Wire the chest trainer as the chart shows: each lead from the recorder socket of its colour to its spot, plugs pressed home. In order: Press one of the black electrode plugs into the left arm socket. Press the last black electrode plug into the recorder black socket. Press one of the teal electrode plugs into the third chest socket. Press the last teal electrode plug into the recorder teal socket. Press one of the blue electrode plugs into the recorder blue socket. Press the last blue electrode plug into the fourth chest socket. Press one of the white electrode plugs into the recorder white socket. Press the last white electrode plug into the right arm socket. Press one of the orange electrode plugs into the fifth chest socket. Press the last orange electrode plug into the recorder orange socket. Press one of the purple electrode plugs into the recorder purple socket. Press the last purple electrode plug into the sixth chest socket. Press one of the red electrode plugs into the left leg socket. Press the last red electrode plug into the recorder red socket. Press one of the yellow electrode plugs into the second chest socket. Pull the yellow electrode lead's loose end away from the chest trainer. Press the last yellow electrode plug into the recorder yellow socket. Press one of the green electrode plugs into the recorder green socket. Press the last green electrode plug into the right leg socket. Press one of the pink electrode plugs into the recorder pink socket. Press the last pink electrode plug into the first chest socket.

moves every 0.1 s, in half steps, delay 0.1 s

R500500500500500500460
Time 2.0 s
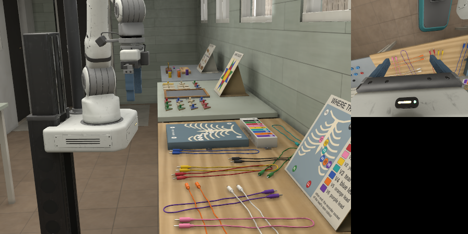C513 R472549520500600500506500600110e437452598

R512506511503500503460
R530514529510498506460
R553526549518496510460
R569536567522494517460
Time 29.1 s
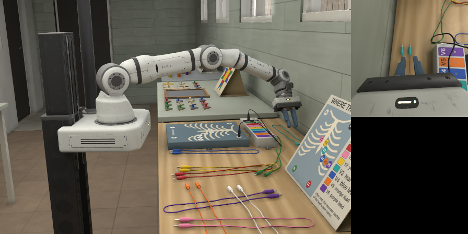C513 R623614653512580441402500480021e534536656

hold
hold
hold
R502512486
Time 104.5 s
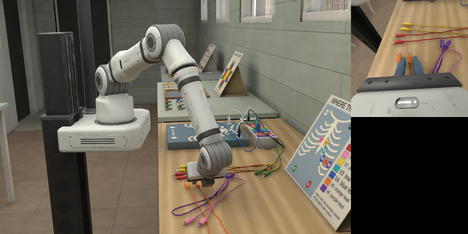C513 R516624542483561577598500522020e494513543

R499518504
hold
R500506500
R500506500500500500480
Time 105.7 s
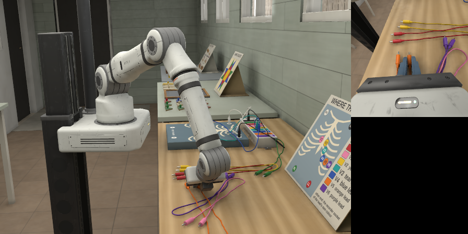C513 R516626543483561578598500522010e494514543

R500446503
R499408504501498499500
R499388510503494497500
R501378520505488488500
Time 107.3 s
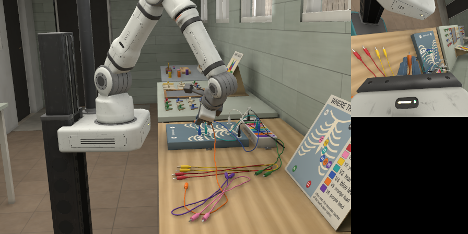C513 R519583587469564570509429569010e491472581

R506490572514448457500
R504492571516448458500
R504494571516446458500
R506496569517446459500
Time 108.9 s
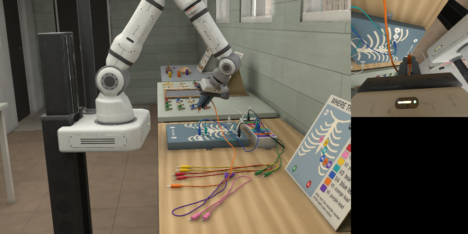C513 R525584643454577544420484443010e494464619

R506568551518458476500
R505590534513472485500
R503592518505484491500
R500580506
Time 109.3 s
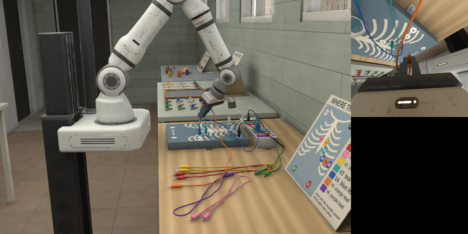C513 R526601651453578541434499425010e506473624

R501564501
R501536499500500497500
hold
R499500499
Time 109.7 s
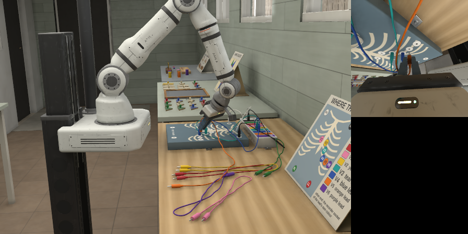C513 R526609651454579541434500425010e511478625

hold
R500500500
R499502501
R493508505
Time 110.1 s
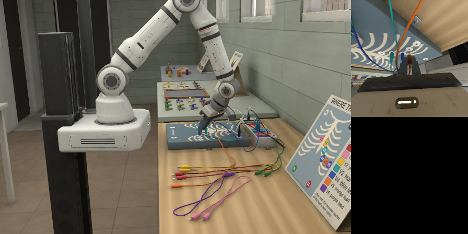C513 R526610651454579541434500425010e511478625

R490514505
R495516503
R499516501
R500518500
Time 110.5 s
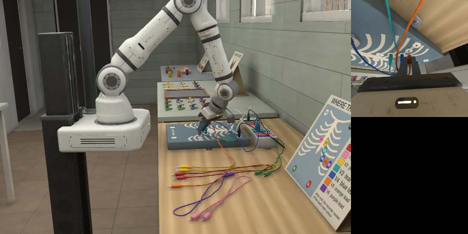C513 R524613652454579541434500425010e513480625

R500516500
hold
hold
hold
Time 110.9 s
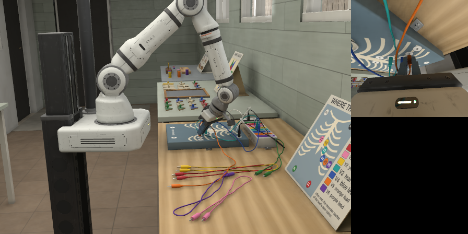C513 R525615652454579541434500425010e515481625

R500508500
R500514500
R500518500
R500518500
R500514500
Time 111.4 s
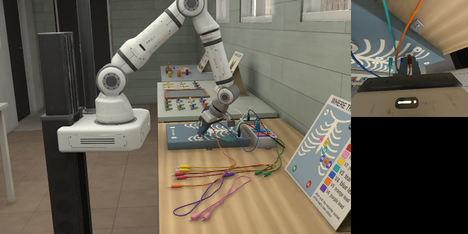C513 R525616652454579541434501425010e516483625

hold
hold
R500504500
R500500500499500499510
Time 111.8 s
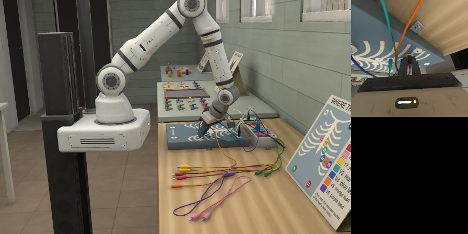C513 R525616652454578541434501425010e516483625

hold
R500498500
hold
R501494499
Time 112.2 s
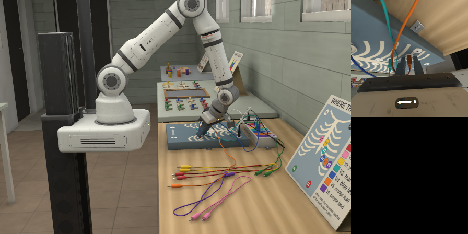C513 R525616652454579541434501425020e516483625

R512480489
R524458479
R536436468
R537424461497504500500
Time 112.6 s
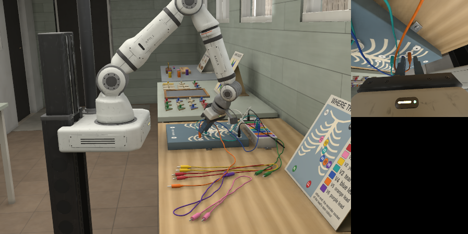C513 R529608648454579541434501425020e512479622

R522434442485518508500
R501452423473532519500
R488478411465540528500
R485494409462544531500
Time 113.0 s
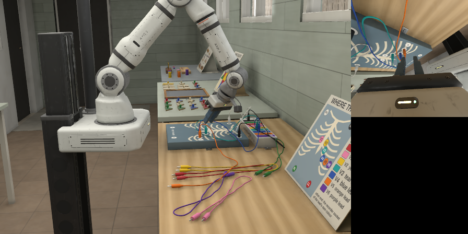C513 R531598634453580537422482440020e505473616

R483504408458546532500
R484504406458546532500
R484506406457544531500
R484506406455544530500
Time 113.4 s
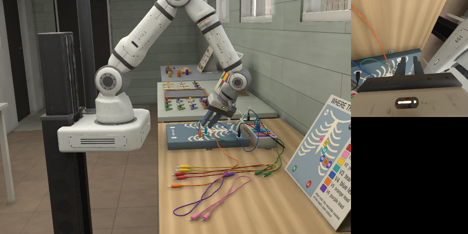C513 R528598615446579530416451477020e506474607

R483506408454544528500
R483504408452542527500
R483506408451542526500
R486504407449540524500
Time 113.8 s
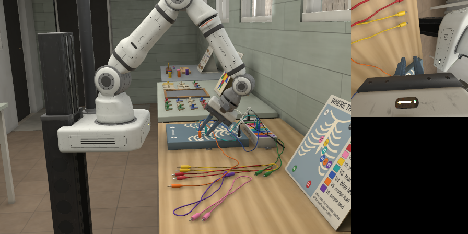C513 R524599596440577522426436521020e507477599

R486506407449540524500
R486504407448540523500
R485506409446540522500
R485504409446538519500
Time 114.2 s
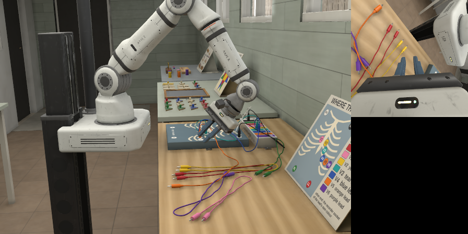C513 R521600577432573513449441562020e509482591

R485506409444536518500
R485508409443534516500
R483516410441534515500
R482526412441534515500
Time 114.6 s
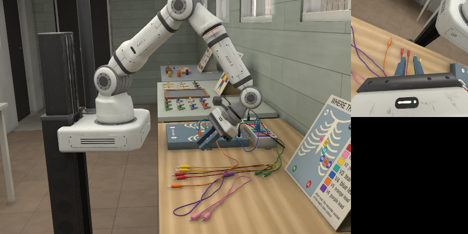C513 R518601558426568503474467591020e510487583

R479546418446530513500
R479564428452524509500
R482568454469516505500
R487558478485508502500
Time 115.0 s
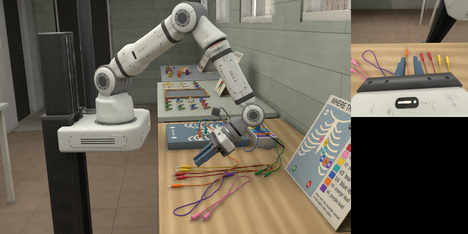C513 R514612544422562496493497600020e514498574

R493536493494502500500
hold
hold
hold
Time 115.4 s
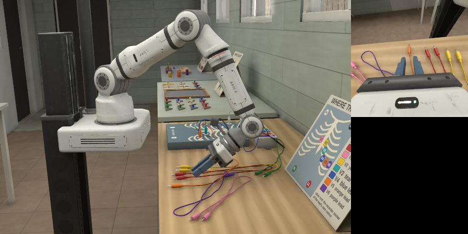C513 R513617543421562496494500600020e515502573

R480508498
R459518498
R442524496
R439528497
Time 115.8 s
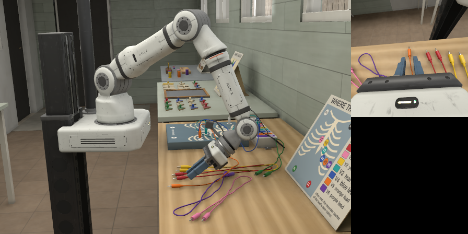C513 R506620542422562495494499600020e514501571

R450532496
R467534498
R486528498
R496518499
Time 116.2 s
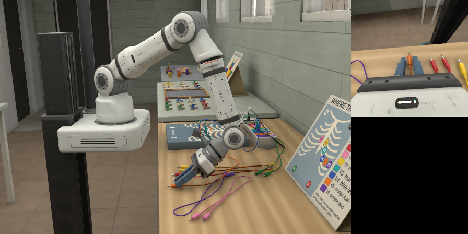C513 R498626542421562496494499600020e513504567

R500508500
R500508500499498499480
hold
hold
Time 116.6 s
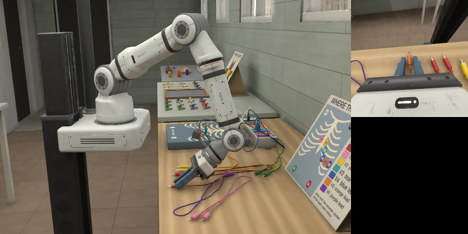C513 R498626542421561495493500600019e513504567

hold
hold
hold
hold
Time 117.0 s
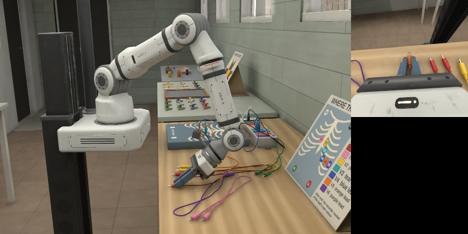C513 R498626543421561495494499600011e514504568

hold
R499480492
R500448494500498500500
R500408500
R505384510504498498500
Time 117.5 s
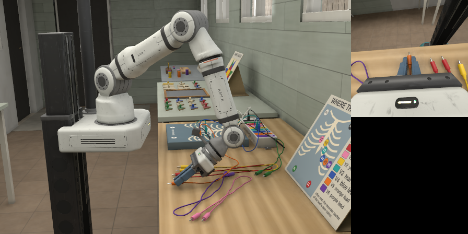C513 R498620542421561495493499600011e510497570

R518376522510496495500
R529384539516492491500
R551408564526486483500
R567434584534480477500
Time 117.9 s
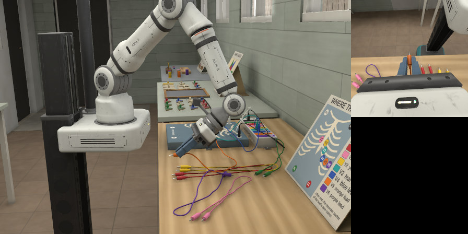C513 R503596547425566496488492599011e500478582

R580456597541476472500
R587468604542472471500
R590474607542470468500
R590478607543470466500
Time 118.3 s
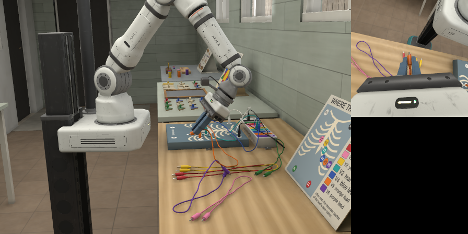C513 R520587567439580504467471590011e497470594

R590480607543468466500
R592482608543466466500
R592486611542466465500
R590488609542466465500
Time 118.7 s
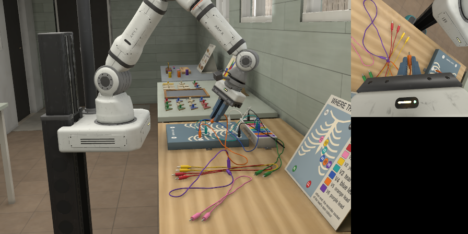C513 R538582589457589517439458568011e496468602

R592490608539466465500
R592492608539468465500
R590496609537468464500
R590498609536468462500
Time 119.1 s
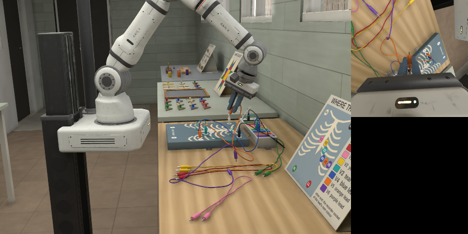C513 R556580611473591533417461539011e500469608

R590500609535468464500
R590504609533470463500
R589508608533472463500
R586516603530474463500
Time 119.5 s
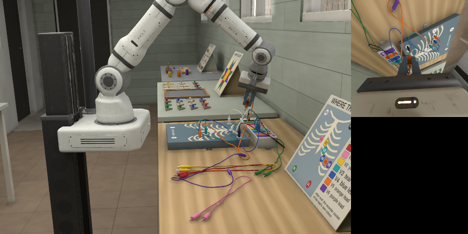C513 R574580633486586549403478511011e508475613

R573542586525478469500
R556570566520484475500
R535590542512492484500
R520596520506496490500
